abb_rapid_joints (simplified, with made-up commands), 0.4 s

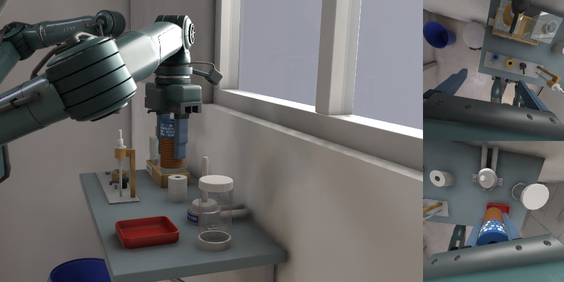R joints 118 36 -94 94 -66 101 -142, 449 -156 156, 0 0 -100, 35 -94 0, 38. L joints 145 50 -121 101 -55 98 -136, 405 259 189, 0 0 -100, 0 -100 0, 110. Torso joints 253. Base. Camera 214 -974 338, 35 92 -19, 94 -35 2
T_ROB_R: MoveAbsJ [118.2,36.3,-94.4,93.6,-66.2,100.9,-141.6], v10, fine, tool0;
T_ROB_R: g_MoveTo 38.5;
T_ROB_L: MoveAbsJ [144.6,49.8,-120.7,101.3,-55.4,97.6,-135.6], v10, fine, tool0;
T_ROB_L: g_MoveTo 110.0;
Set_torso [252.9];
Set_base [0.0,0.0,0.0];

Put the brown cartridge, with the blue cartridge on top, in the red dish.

T_ROB_R: MoveAbsJ [115.1,45.6,-98.2,111.2,-69.6,93.2,-135.3], v300, fine, tool0;
T_ROB_R: g_MoveTo 26.7;
T_ROB_L: MoveAbsJ [144.7,49.7,-120.6,101.1,-55.3,97.7,-135.6], v10, fine, tool0;
Set_torso [251.7];
Set_base [-0.2,-0.1,0.0];
